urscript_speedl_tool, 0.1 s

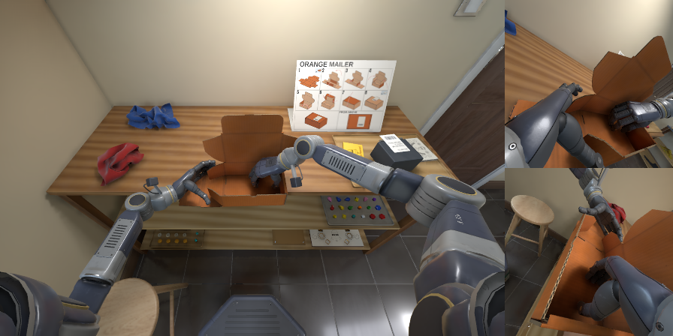R 46 595 413, -1 100 4, -99 -1 15, 46, tips 15 15 124, 21 76 125, 4 76 125, -12 77 122, -28 80 109. L -131 559 403, 97 24 2, 2 0 -100, 96, tips 15 36 107, 21 -130 107, 4 -130 109, -13 -131 104, -30 -124 85. Base. Head 0 50. Camera 1412, 0 77 64, 100 0 0

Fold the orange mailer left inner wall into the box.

speedl(in_tool([0.000, 0.000, 0.000, 0.00, 0.00, 0.00]), a=5) # right
rq_move(141) # right
set_thumb([0.000, 0.000, 0.000]) # right
set_index([0.000, 0.000, 0.000]) # right
set_middle([0.000, 0.000, 0.000]) # right
set_ring([0.000, 0.000, 0.000]) # right
set_little([0.000, 0.000, 0.000]) # right
speedl(in_tool([0.000, 0.000, 0.000, 0.00, 0.00, 0.00]), a=5) # left
rq_move(0) # left
set_thumb([0.000, 0.000, 0.000]) # left
set_index([0.000, 0.000, 0.000]) # left
set_middle([0.000, 0.000, 0.000]) # left
set_ring([0.000, 0.000, 0.000]) # left
set_little([0.000, 0.000, 0.000]) # left
set_base([0.000, 0.000, 0.00])
set_head([0.00, 0.00])
